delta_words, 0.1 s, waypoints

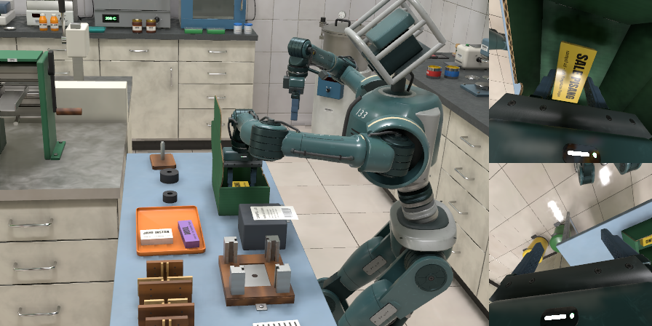R 191 618 2002, 0 100 0, -13 0 -99, 110. L 21 770 1713, 0 100 -1, -99 0 -13, 54. Base. Camera 1656, 2 37 93, 100 -4 0

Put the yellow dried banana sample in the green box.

R down 1 away 1 L down 9 tipaway 0 open 12 B500500500
